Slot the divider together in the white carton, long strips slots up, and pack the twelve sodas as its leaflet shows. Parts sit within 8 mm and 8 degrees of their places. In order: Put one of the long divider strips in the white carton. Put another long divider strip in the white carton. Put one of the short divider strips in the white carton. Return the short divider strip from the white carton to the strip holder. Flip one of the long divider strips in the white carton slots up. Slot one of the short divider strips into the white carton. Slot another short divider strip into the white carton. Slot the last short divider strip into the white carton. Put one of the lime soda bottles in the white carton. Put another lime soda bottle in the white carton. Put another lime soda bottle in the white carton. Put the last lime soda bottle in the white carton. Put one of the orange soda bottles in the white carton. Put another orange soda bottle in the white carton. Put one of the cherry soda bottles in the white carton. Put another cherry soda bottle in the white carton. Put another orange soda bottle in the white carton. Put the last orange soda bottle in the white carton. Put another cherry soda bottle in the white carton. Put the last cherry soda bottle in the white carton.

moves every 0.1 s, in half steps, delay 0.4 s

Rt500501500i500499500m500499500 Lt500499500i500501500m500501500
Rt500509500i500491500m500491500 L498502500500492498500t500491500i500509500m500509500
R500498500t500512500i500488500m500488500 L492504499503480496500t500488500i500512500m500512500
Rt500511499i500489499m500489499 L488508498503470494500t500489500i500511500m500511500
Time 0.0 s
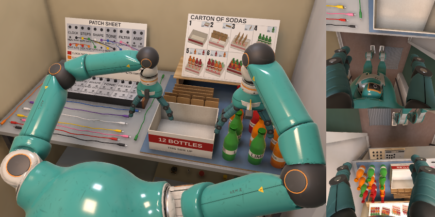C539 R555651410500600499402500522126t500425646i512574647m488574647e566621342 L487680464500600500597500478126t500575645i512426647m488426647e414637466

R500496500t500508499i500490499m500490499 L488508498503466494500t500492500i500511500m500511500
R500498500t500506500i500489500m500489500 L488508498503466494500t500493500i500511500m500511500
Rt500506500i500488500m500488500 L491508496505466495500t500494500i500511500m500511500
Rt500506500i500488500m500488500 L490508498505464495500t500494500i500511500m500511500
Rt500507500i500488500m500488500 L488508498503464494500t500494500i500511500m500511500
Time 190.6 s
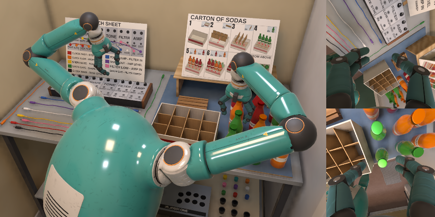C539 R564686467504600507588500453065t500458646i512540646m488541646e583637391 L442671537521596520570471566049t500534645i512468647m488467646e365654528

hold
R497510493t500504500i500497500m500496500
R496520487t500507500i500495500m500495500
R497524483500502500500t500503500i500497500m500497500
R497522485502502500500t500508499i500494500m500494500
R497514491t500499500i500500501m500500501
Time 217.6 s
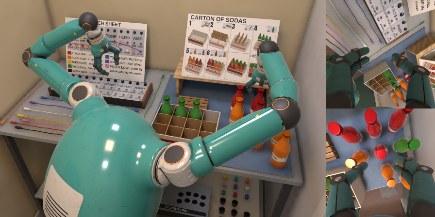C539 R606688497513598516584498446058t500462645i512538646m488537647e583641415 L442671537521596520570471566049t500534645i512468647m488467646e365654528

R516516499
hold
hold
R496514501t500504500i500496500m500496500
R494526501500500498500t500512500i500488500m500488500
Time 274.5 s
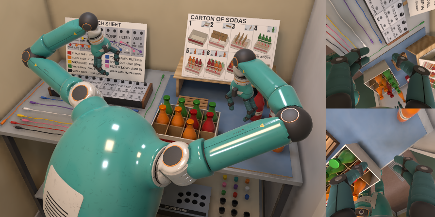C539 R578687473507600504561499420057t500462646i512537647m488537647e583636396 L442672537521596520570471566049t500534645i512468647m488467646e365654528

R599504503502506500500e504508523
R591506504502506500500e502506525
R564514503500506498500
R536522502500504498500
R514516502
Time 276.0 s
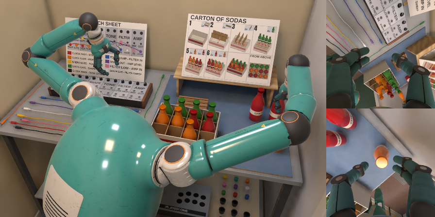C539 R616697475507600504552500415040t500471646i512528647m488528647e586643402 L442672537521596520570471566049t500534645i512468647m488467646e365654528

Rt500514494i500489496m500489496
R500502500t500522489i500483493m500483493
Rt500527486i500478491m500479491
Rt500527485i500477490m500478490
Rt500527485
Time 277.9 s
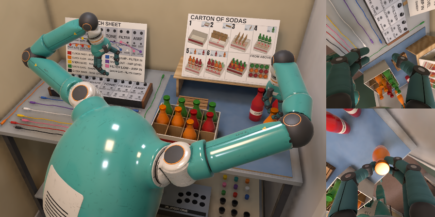C539 R597687473508600504552499414013t500485644i512516646m488515646e584638397 L442672537521596520570471566049t500534645i512468647m488467646e365654528

R398456492
R398456492
R400458490498500502500
R400458490e476462522
R400464492e471458523
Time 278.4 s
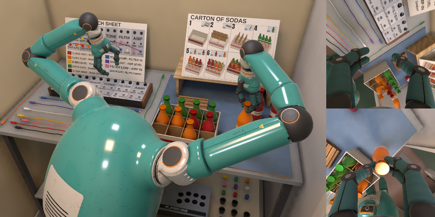C539 R569676470509600503552498414013t500485644i512516646m488515646e580630396 L442672537521596520570471566049t500534645i512468647m488467646e365654528

R406476493498500502500e473464526
R438502495
R472524497
R494522499t500524488m500481492
hold
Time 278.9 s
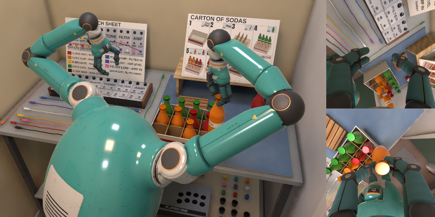C539 R540666467509600501551496414013t500485644i512516646m488515646e574620402 L442672537521596520570471566049t500534645i512468647m488467646e365654528

hold
hold
R498508500
R496518499
R498520500
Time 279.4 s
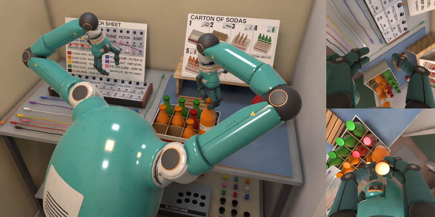C539 R539670466508600501551497414013t500485644i512516646m488515646e574621403 L442672537521596520570471566049t500534645i512468647m488467646e365654528

R500518500
R500518500
R500522500
R500538500
R500554500500498500500e509514504
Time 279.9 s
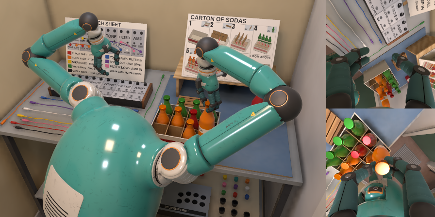C539 R538675466508600501551497414013t500485644i512516646m488515646e575622403 L442672537521596520570471566049t500534645i512468647m488467646e365654528

R502568500t500523488i500480491e511518506
R502574500e512522510
R500564500e512520510
R498546500e509514508
R498530500
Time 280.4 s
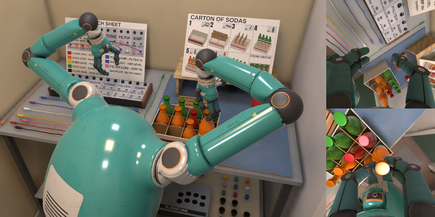C539 R538688466508600501552496415013t500485644i512516646m488515646e577626405 L442672537521596520570471566049t500534645i512468647m488467646e365654528

R500518500
R500506500
hold
hold
R500502500t500518492i500484494m500485494
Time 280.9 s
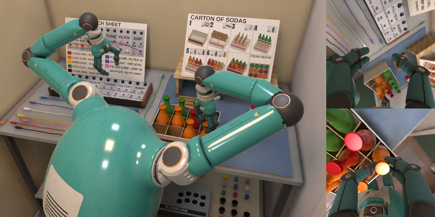C539 R538700466508600501552497415013t500486644i512516646m488515646e579630407 L442672537521596520570471566049t500534645i512468647m488467646e365654528

Rt500506498i500494498m500495498
Rt500499500i500501500m500501500
R500500500t500498500i500502500m500502500
Rt500497500i500503500m500503500
R500498500t500496500i500504500m500504500
R500486500t500487500i500513500m500513500
R500468500t500481501i500518500m500519500
R502442500500498500500i500514500m500515500
R508426499500496500500m500509500
R540440501500494500500t500496500e498490467
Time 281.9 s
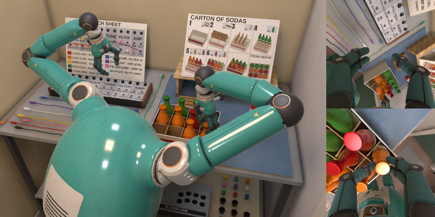C539 R538699466508600501552497415027t500478645i512523646m488522646e579630407 L442672537521596520570471566049t500534645i512468647m488467646e365654528

R575468503500494500500
R595488505500494500500
R599498505500492500500
R598500507502492500500
R598500507502494498500
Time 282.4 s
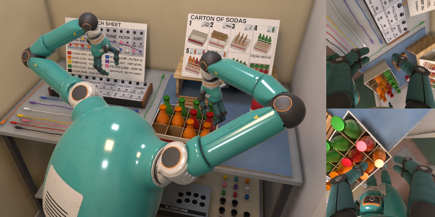C539 R549684467507600502556497417057t500462646i512536646m488537646e578628400 L442672537521596520570471566049t500534645i512468647m488467646e365654528

R598500507500494498500
R597500505500494500500e505512493
R594500507500494500500e503506496
R588498508502494498500
R568500506502494498500
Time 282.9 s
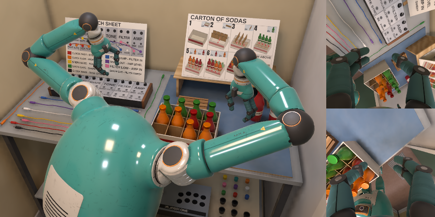C539 R577684469506600503562498421057t500462646i512536646m488537646e582635394 L442672537521596520570471566049t500534645i512468647m488467646e365654528

R546502502
R522500502
hold
hold
hold
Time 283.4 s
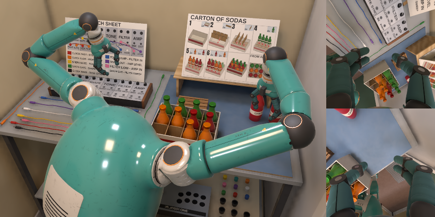C539 R595684471506600504565500424057t500462646i512536646m488537646e584637394 L442672537521596520570471566049t500534645i512468647m488467646e365654528

hold
B498496507
B495490520
B491484535
B488478548
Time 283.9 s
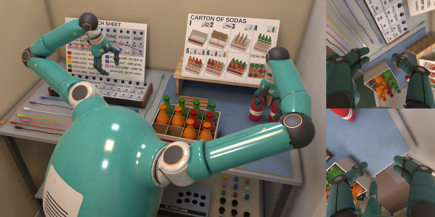C539 R596684471507600505565499424057t500462646i512536646m488537646e584637394 L442672537521596520570471566049t500534645i512468647m488467646e365654528

B486472559
B485468566
B484467570
B484466571
B484467569
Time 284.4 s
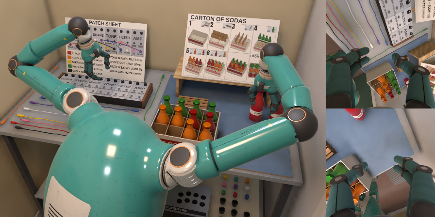C539 R589684482506600505577499436057t500462646i512536646m488537646e590637403 L427672521517596523557471577049t500534645i512468647m488467646e354654504

B485470565
R502500500 B487474556
B489479546
B492485533
B496491519
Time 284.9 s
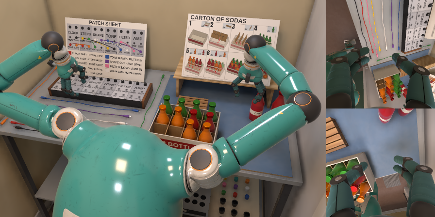C539 R579684496504600507590499456057t500462646i512536646m488537646e598637422 L412671495511596527537471588049t500534645i512468647m488467646e345654456

hold
hold
hold
hold
hold
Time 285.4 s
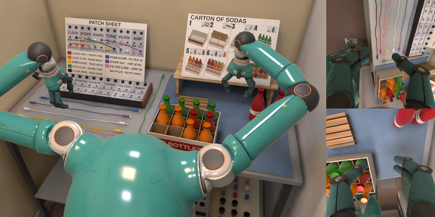C539 R573684502503600507594499466057t500462646i512536646m488537646e600637430 L407671482508596528527471592049t500534645i512468647m488467646e344654436

hold
hold
R513502508500498500500
R529506519
R551512533500496500500
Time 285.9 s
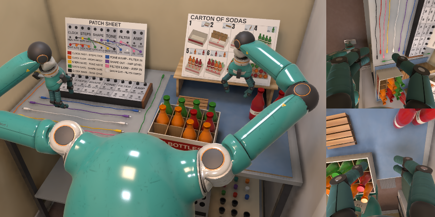C539 R573684502503600507594499466057t500462646i512536646m488537646e600637430 L407672483508596527528471592049t500534645i512468647m488467646e344654437

R567516545500494500500
R576518550500492500500
R578516553502492500500
R576516550502492500500
R573516548502492498500
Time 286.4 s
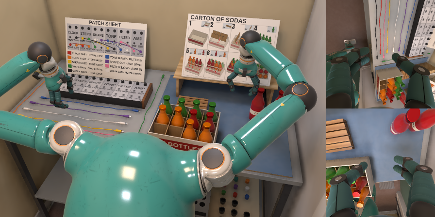C539 R583686509503600507595499469057t500462646i512536646m488537646e600640433 L407672482508596527528471592049t500534645i512468647m488467646e344654437

R556512538
R536508525502498498500
R518504511
hold
hold
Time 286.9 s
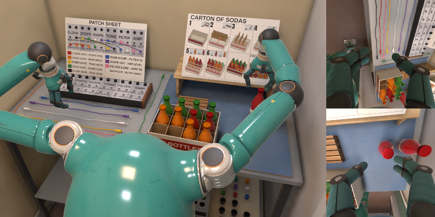C539 R603691522502600508597500475057t500462646i512536646m488537646e595645444 L407672483508596527528471592049t500534645i512468647m488467646e344654437

R500498500500498500500
hold
R498500500500500500500
hold
R500500500
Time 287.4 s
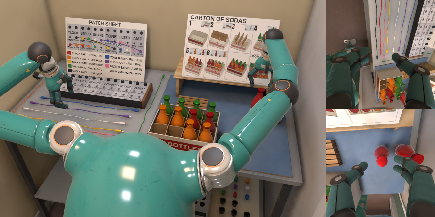C539 R605691523502600509597500476057t500462646i512536646m488537646e594646445 L407672482508596527528471592049t500534645i512468647m488467646e344654437

R502502500t500504500i500496500m500496500
R502514500t500512500i500488500m500488500
R502530500t500512500i500488500m500488500
R502536500t500512500i500488500m500488500
R502534500t500512500i500488500m500488500
R500528500t500512500i500488500m500488500
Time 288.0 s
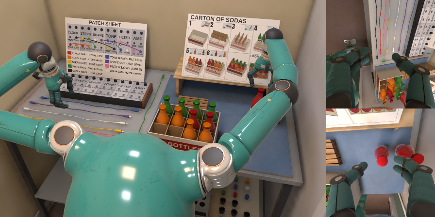C539 R605692523502600509597500476054t500464646i512535647m488535646e594646445 L407672482508596527528471592049t500534645i512468647m488467646e344654437

R500520500t500504499i500497499m500497499
R500510500t500513494i500490496m500490496
Rt500521489i500484493m500484493
Rt500527486i500479491m500479491
Rt500520490i500485494m500483494
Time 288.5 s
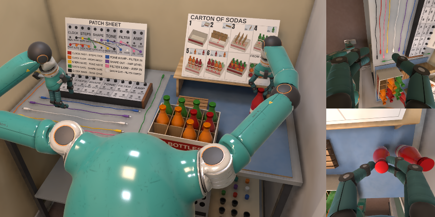C539 R605700523502600509597500476017t500483646i512516647m488517647e596649444 L407672482508596527528471592049t500534645i512468647m488467646e344654437

Rt500518492i500487495m500485495
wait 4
R500498500
R500482500
R498458500
R492426499500500500500t500521489i500484493m500482492e480466509
R481402493t500524487i500481492m500480491e475454506
R458402482t500526486i500479491m500478490e485454493
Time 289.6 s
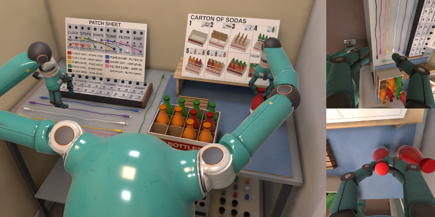C539 R605700523502600508597500476013t500485644i512515645m488516646e596649444 L407672483508596527528471592049t500534645i512468647m488467646e344654437

R437416475t500526485e493456481
R428426471i500480491m500478490
R424428470t500526486
R420428469498500500500
R418428469
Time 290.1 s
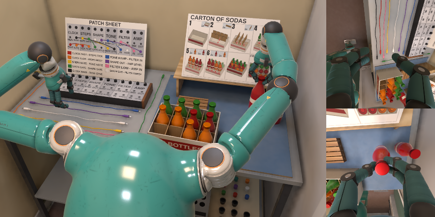C539 R599680521502600508597500476012t500485644i512514645m488516646e592638443 L407672483508596527528471592049t500534645i512468647m488467646e344654437

R420430469
R422430470
R422430470
R420432469
R414438468
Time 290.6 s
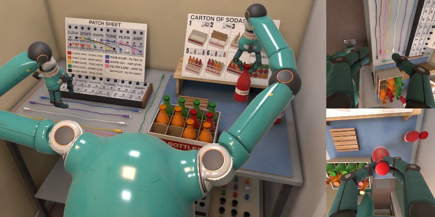C539 R578660513503600508597499476012t500486644i512514646m488516646e588629440 L407672483508596527528471592049t500534645i512468647m488467646e344654437

R411448466e464464498
R407466463e468468496
R403484462498500498500e472476499
R401504464e475482502
R403520464
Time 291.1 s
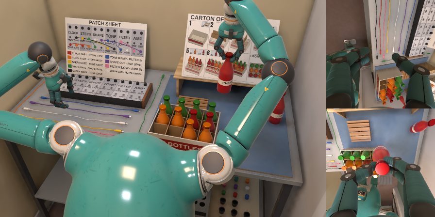C539 R555643504503600508597499476012t500486644i512514646m488516646e580619439 L407672483508596527528471592049t500534645i512468647m488467646e344654437

R403530464
R405534465
R407538465
R405538465e465488512
R405536465e457486513
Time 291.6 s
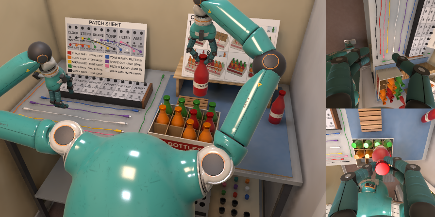C539 R529643493505600507597497476012t500486644i512514646m488516646e573615440 L407672483508596527528471592049t500534645i512468647m488467646e344654437

R409538465e454490516
R422554470e462498520
R439566477500500500500e472514530
R468562488e490528535
R490548498
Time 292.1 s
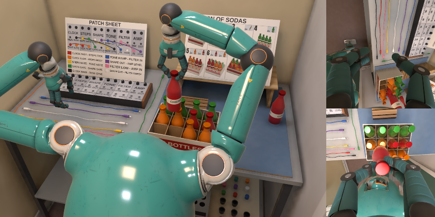C539 R500655482505600507597497476012t500486644i512514646m488516646e563612444 L407672482508596527528471592049t500534645i512468647m488467646e344654437

R500524500
hold
Rt500525487
hold
R500500500
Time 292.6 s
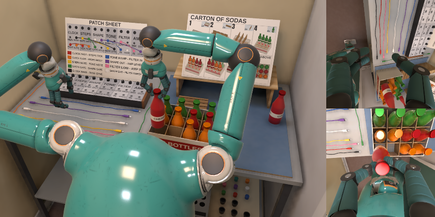C539 R492670479505600507597497476012t500486644i512514646m488516646e560616451 L407672483508596527528471592049t500534645i512468647m488467646e344654437

R500508500
R500516500
R498518500
R498516500
R500518500
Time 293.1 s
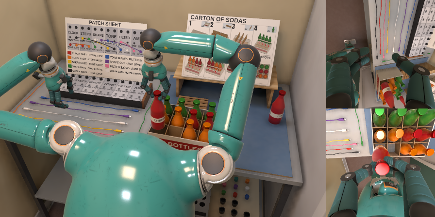C539 R492670479504600507597497476012t500486644i512514646m488516646e560617451 L407672483508596527528471592049t500534645i512468647m488467646e344654437

R500522500
R500536502498500500500
R500554502
R499568504498500500500
R499576504e498526520
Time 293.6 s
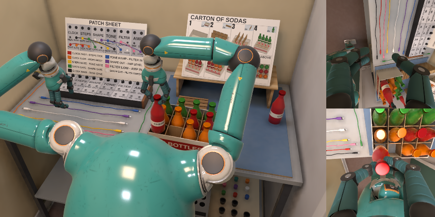C539 R492677479504600507597497476012t500486644i512514646m488516646e560619452 L407672483508596527528471592049t500534645i512468647m488467646e344654437

R500566502e497520516
R500546500
R498528498
R500516498
R500508500
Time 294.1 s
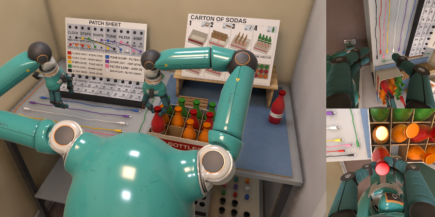C539 R491695480505600505597496476012t500486644i512514646m488516646e560626458 L407672483508596527528471592049t500534645i512468647m488467646e344654437

Rt500524487m500477489
hold
hold
R500500500t500513495i500489496m500488496
Rt500501500i500499500m500500501
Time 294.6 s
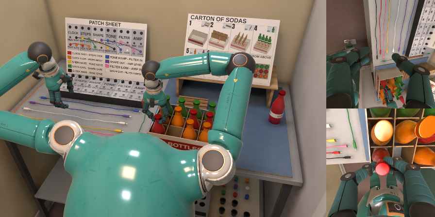C539 R491700479505600505597497476012t500486644i512514646m488516646e560628459 L407672482508596527528471592049t500534645i512468647m488467646e344654437

R500498500t500499500i500501500m500501500
Rt500498500i500503500m500502500
Rt500497499i500503499m500503499
R500496500t500492500i500509500m500508500
R500482500t500482501i500518501m500519500
R502466500t500482501i500518501
R516448503i500512500m500511500
R533440506502500498500
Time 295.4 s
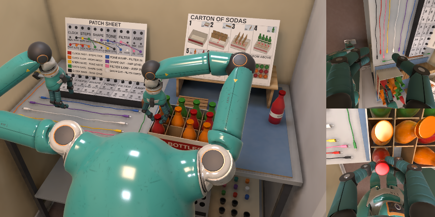C539 R491699479505600505597497476020t500482644i512518646m488519646e560627459 L407672483508596527528471592049t500534645i512468647m488467646e344654437

R562458515i500502500
R589486524504500499500e569506464
R603498529e576512459
R603498527504500499500
R601498526504500499500
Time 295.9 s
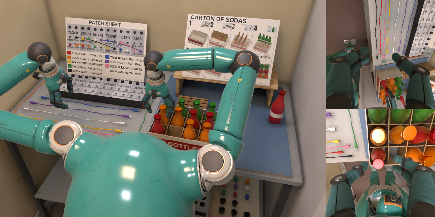C539 R496688481505600507597497476056t500463645i512536646m488536646e567624454 L407672482508596527528471592049t500534645i512468647m488467646e344654437

R601498526504500499500
R601498526
R601498528504500499500e549518456
R601498528e542516457
R601496526504500499500e538518460
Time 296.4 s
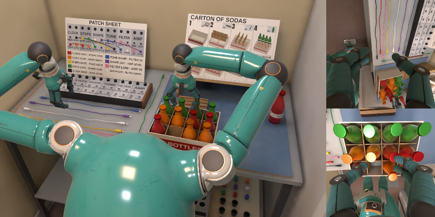C539 R524687488505599510597498476057t500462645i512537647m488536646e587630442 L407672482509596527528471592049t500534645i512468647m488467646e344654437

R599498526504500499500e533520463
R599498526504500499500e528518466
R601498526504500499500e524516470
R601498526504500499500
R601498526504500499500
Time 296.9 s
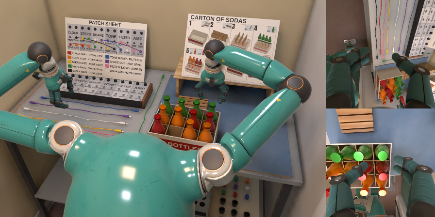C539 R552686496505599514597498476057t500462645i512537647m488536646e598635431 L407672482508596527528471592049t500534645i512468647m488467646e344654437

R599496526504500499500
R601498526504500499500
R601500528504500499500
R599498528504500499500
R599498526504500499500e499504508
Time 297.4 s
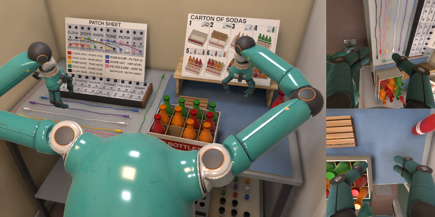C539 R579685504505598517597499477057t500462645i512537647m488536646e604640425 L407672482508596527528471592049t500534645i512468647m488467646e344654437

R601498526505500497500
R599498528507500497500
R593508527
R583516523504500499500
R550528513
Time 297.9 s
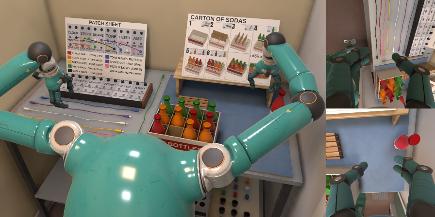C539 R607685512505598521597500477057t500462645i512537647m488536646e604642427 L407672482508596527528471592049t500534645i512468647m488467646e344654437

R515536505
R500524502502500498500
hold
hold
hold
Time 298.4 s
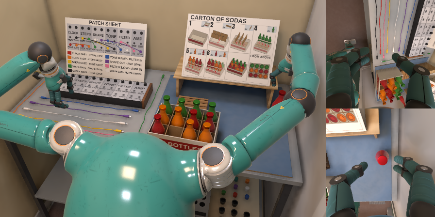C539 R627689518506597524597500477057t500462645i512537647m488536646e603647433 L407672483508596527528471592049t500534645i512468647m488467646e344654437

R500516498500502500500t500508500i500492500m500492500
R502532498502502500500t500512500i500488500m500488500
R502538500t500512500i500488500m500488500
R500534500t500512500i500488500m500488500
R500528500t500512500i500488500m500488500
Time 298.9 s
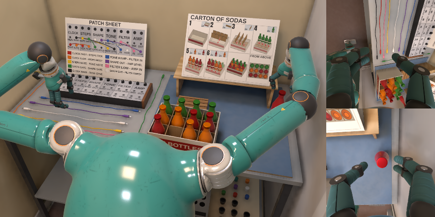C539 R627693518506597525597500476054t500464645i512535647m488535646e604648432 L407672483508596527528471592049t500534645i512468647m488467646e344654437

R500518500t500508500m500492500
R500510500t500508497i500493498m500494498
Rt500518492i500486494m500486494
R500502500t500527485i500479490m500478490
Rt500528485i500478490m500478490
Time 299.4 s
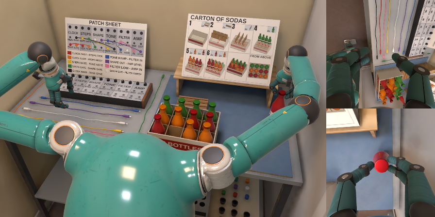C539 R627701518506597525597500476020t500481645i512519647m488518647e605651430 L407672482508596527528471592049t500534645i512468647m488467646e344654437

hold
hold
hold
hold
hold
R500496500
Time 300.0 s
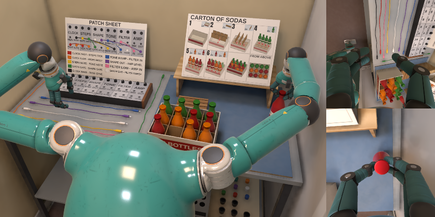C539 R627701517506597525597500476013t500485644i512515646m488516645e606651430 L407672482508596527528471592049t500534645i512468647m488467646e344654437

R500480500
R498458500
R498426500
R494400497e479460515
R481394493e478454508
R462402487
R437426477
R416448469
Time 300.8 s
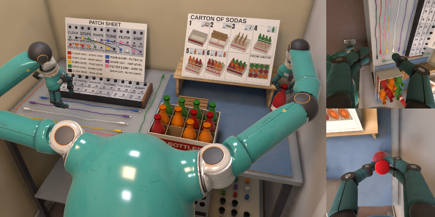C539 R627687517506597525597500476013t500486644i512515646m488516645e603646432 L407672483508596527528471592049t500534645i512468647m488467646e344654437

R406462467498500500500
R402468466
R400470466
R400472466
R400472466500500500500e494480489
